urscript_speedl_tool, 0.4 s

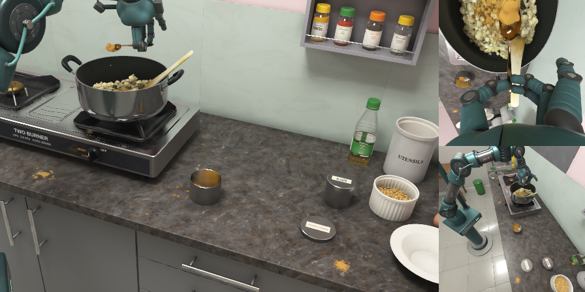R -174 412 1168, 15 94 31, 8 -33 94, 1, tips 0 -14 129, 35 82 143, 12 5 131, -12 6 131, -35 82 143. Camera 749, 3 53 85, 100 -6 0

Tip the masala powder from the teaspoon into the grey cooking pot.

speedl(in_tool([0.001, 0.021, -0.014, -0.55, -0.24, -0.40]), a=5)
rq_move(255)
set_thumb([0.000, 0.000, 0.000])
set_index([0.000, 0.000, 0.000])
set_middle([0.000, 0.000, 0.000])
set_ring([0.000, 0.000, 0.000])
set_little([0.000, 0.000, 0.000])
